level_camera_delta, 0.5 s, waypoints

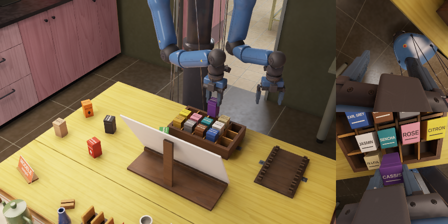R 212 909 1306, 2 100 -1, -84 3 54, 44. L 482 946 1361, 0 100 0, -100 0 7, 94. Base. Camera 1074, 0 60 80, 100 0 0

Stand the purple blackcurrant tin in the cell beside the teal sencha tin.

R501568499501500502497 L500500500 B500500500
